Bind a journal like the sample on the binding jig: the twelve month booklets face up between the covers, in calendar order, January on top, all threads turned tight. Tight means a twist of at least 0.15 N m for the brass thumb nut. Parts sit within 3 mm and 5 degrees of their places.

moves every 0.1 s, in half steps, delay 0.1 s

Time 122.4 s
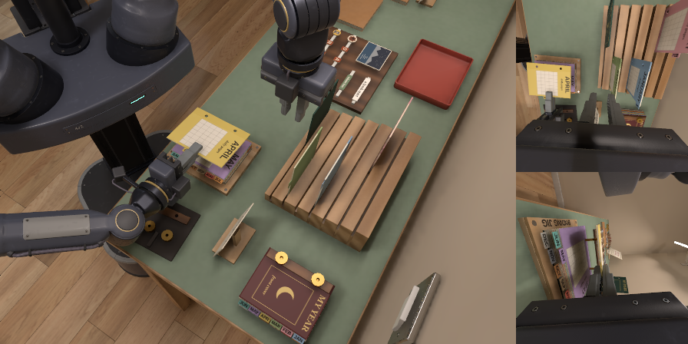C561 R467694373551514585507401512002e367656304 L517656364498600501585502448018e486561428

R499510504 L540576484501500504500
R498514502496500501500 L523574491
R498514500494500503500 L508570498
R498512502491500504500 L498560502
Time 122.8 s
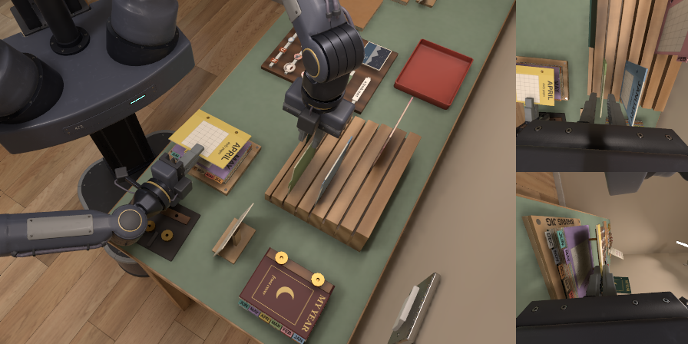C561 R468696373551516584508401514002e368657304 L525672361495600502585505448018e494569417

R498508502489500506500 L496548503
R499506504489500506500 L496526503
R499506504489500506500
R500504502 L498498502
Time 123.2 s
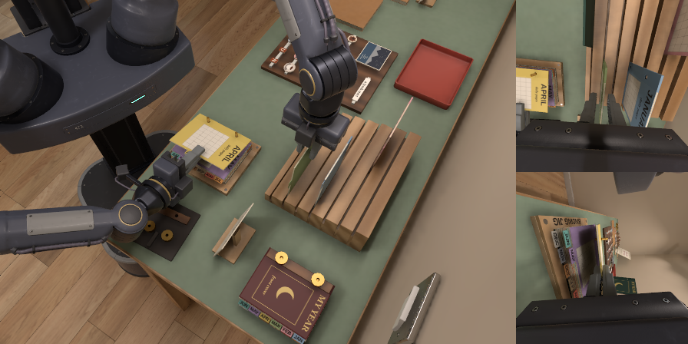C561 R468698373551524583512403521002e370652303 L524680361496600502585505448018e497573414

L498498500
hold
R498498500500500500526 L498498500500500500482
hold
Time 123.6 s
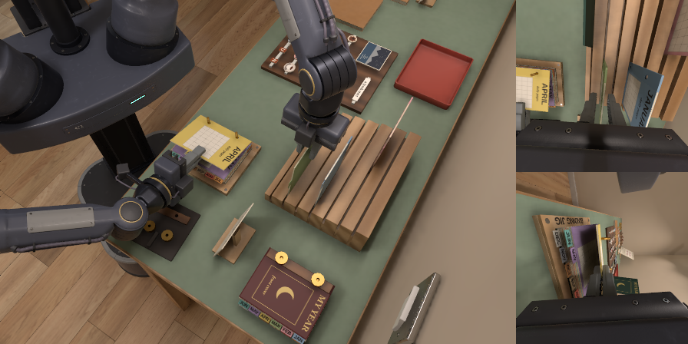C561 R468699373550526582513403523002e371650303 L524680361496600502585505448018e497573413

hold
R498500502
hold
hold
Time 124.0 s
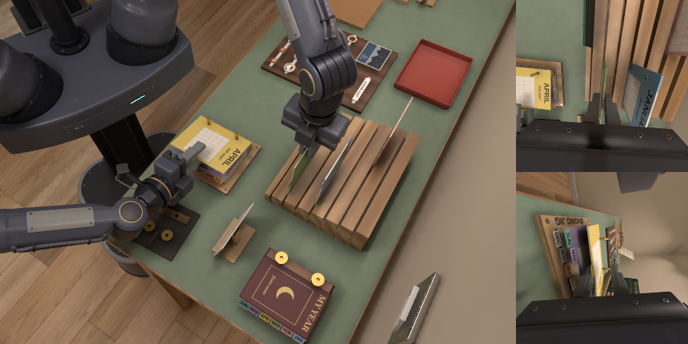C561 R468699373550526582513403523028e371650303 L524680361496600502585505448003e497573413

R495498497 L498494502
R484494479 L500466500
R472486459500500498500 L498436500
R470472453498500488497 L484416501505500507500
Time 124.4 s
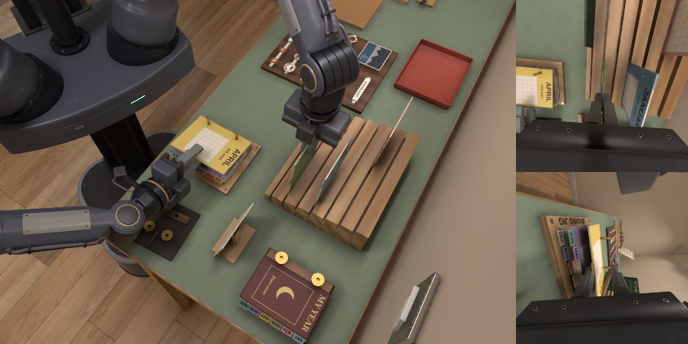C561 R466698370550526582513403523028e370649302 L524676361496600502585505448002e496572414

R477460458494498479497 L468416504509500515500
R486452468492496471497 L448442506515500526500
R494448479491494467497e468518504 L433476511520500531500
R497448484491494465500e473522505 L425494515521500535500
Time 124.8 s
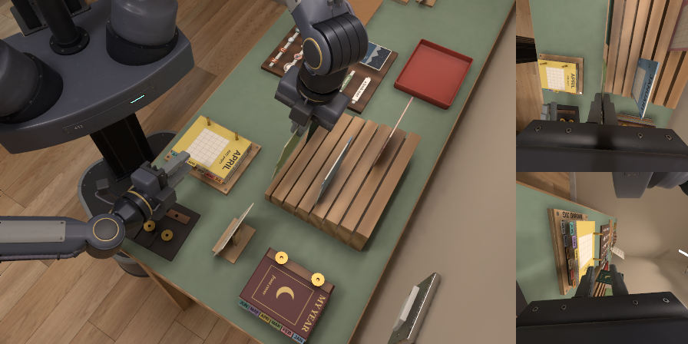C561 R462690362553521582497404527025e360648301 L517662362483598510584520449002e493568418

R497448486491496465500e476516505 L423496515521500535500
R495448487491496465500 L425492515521500535500
R497446486493494465500 L425492513521500535500
R497448484493494465500 L427492512521500533500
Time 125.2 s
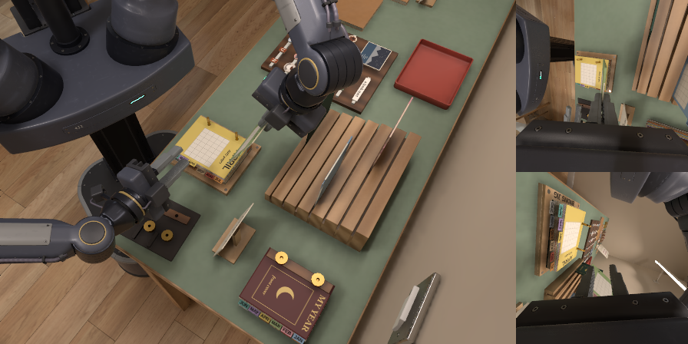C561 R462679359554513583472410532025e355651302 L501661364460588525575547454002e495571413

R497448484491496463500 L427492512521500533500
R495448487491496465500 L441492510516500528500
R495448487491496467500 L455494509512500522500
R496460489495496473500 L477496507
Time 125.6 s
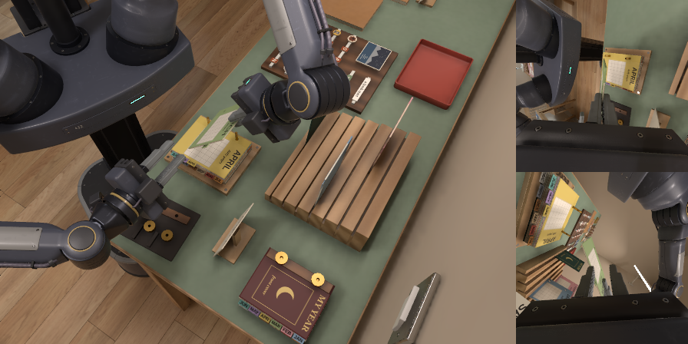C561 R461668355553504585449422536025e352654303 L487660366442574535563568461002e497575408

R496470493496498480500 L491498504503500504500
R498484498498498490500
hold
R500498502
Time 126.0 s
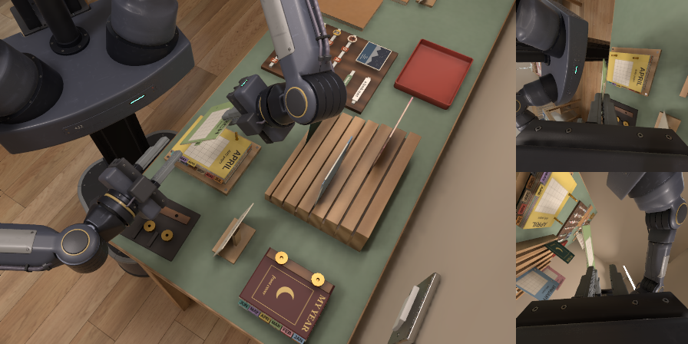C561 R461663354552500585439430537025e352655304 L485659366440571537560571463002e497576407

hold
R502502502
R519514504
R536526509
R546526528
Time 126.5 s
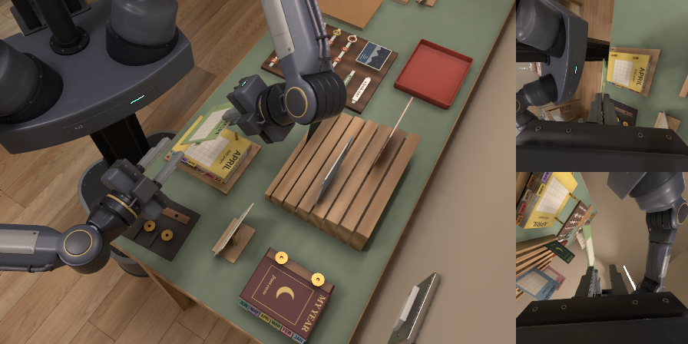C561 R462664354552500585440429537025e354656304 L486659366440571537560570463002e497576407

R545516542
R538508548
R527502542
R513500524
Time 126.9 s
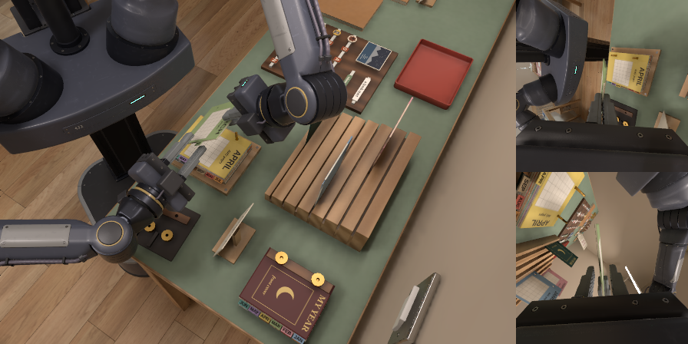C561 R471668361552500586439429537025e363659305 L486660366440571537560570463002e497576407

hold
R498498500
R498498500500500498475
hold
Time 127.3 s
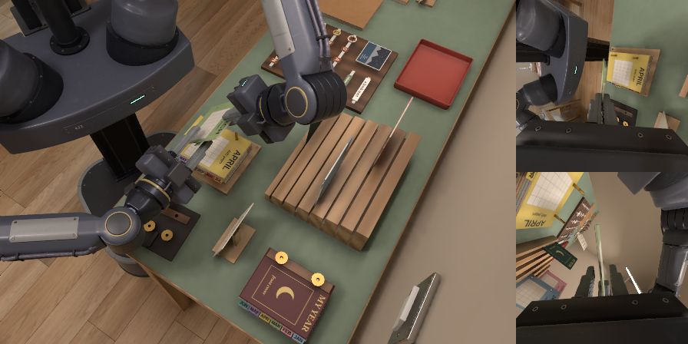C561 R473669364552500585440429537025e365660305 L486660366440571537560570463002e497576407

hold
hold
hold
hold
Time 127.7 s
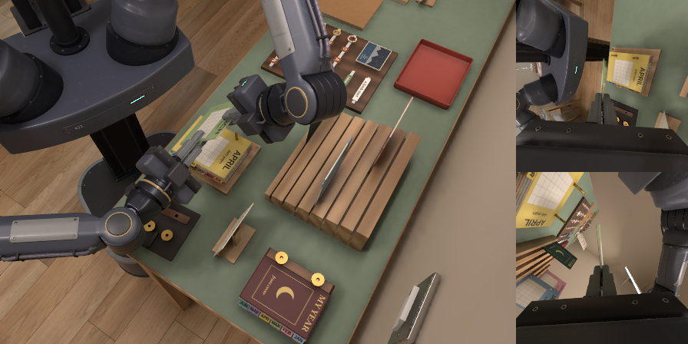C561 R473669364552500585439430537002e365660305 L486659367440571537560571463002e497576407

R496498503500500500500 L500498502500500500516
hold
L500500500
hold
R496502503 L502496500
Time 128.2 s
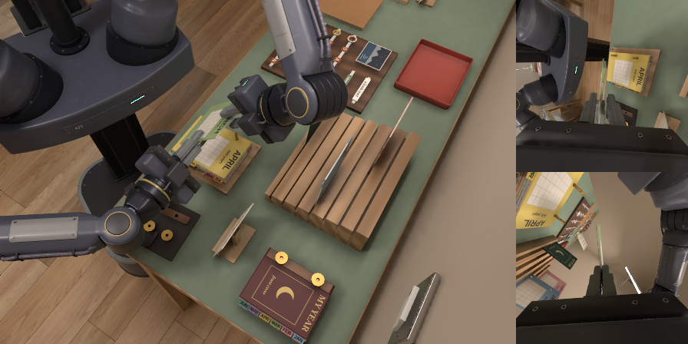C561 R473669364552500585439430537002e365660305 L486660366440571537560571463018e497577407

R480522514500500502500 L517474491
R464542523501500506500e469528510 L539456482497500496500
R468542523507502517500e473518505 L564452492491500487500
R482532514512502528500e489494498 L582464512488500478500
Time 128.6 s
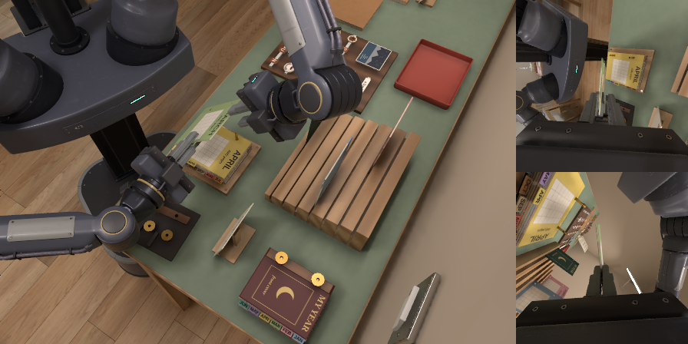C561 R468674367552501585442427536002e362662306 L492654364441572536562569462018e497577407

R493524507513502536500 L592478531482500471500
R495522507516502538500 L593488539479500467500
R495522507516504538500 L592492545479500465500
R495522507516504538500 L592490545479500465500
